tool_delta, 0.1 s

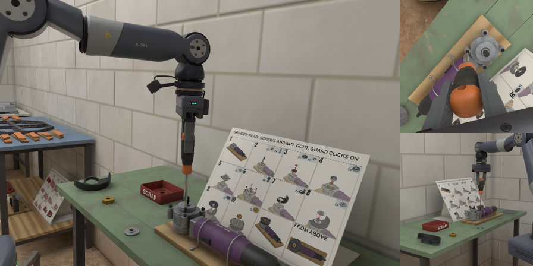R -22 156 706, 1 100 0, -20 0 98, 31. Camera 411, 1 17 98, 100 -6 0

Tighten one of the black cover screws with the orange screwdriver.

R499498500500500441469
